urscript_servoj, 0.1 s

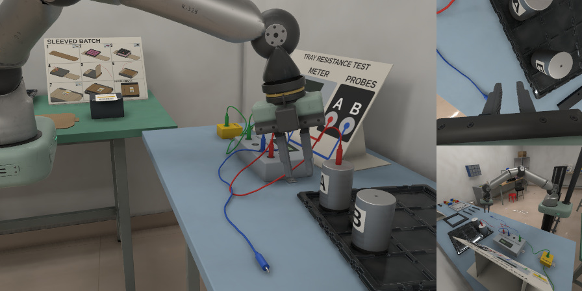R joints 63 56 42 65 -39 58 -81, 573 -464 936, 19 -12 -97, 84 -49 23, 24. Torso joints 508. Camera 253 -1042 1192, 28 91 -32, 96 -29 0
servoj([1.0932, 0.9852, 0.7331, 1.1395, -0.6732, 1.0074, -1.4154])
rq_move(199)
set_torso([0.508])

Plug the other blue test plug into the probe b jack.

servoj([1.0920, 0.9523, 0.6982, 1.2158, -0.8028, 0.9737, -1.4123])
